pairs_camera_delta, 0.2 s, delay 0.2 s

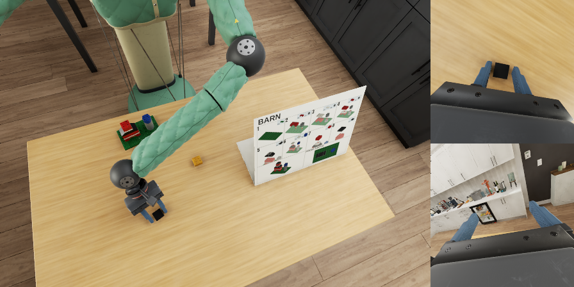R -397 -133 229, 52 82 -25, -85 50 -13, 110. L -203 248 797, 30 75 58, -79 54 -29, 45. Camera 857, 6 -40 -91

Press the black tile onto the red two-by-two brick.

R: position x=+0 y=-1 z=+0 rotation rx=-0.1 ry=+0.0 rz=+0.0 | L: position x=+1 y=+2 z=+1 rotation rx=-0.1 ry=+0.0 rz=+0.0 grip=-25
